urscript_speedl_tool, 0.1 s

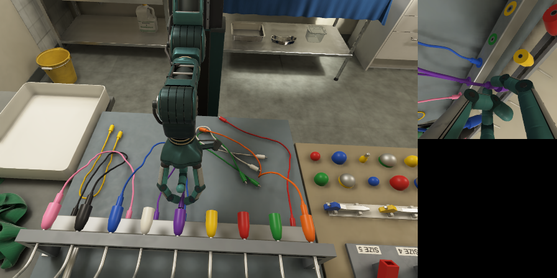R -50 530 233, -2 82 -58, -2 -58 -82, 21, tips 0 30 106, 13 8 150, -10 6 148. Base. Camera 1526, 2 79 61, 100 -3 0

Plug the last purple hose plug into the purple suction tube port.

speedl(in_tool([0.000, 0.000, 0.000, 0.00, 0.00, 0.00]), a=5)
rq_move(193)
set_thumb([0.000, 0.000, 0.000])
set_index([0.055, 0.030, 0.000])
set_middle([-0.075, 0.040, 0.015])
set_base([0.000, 0.000, 0.00])
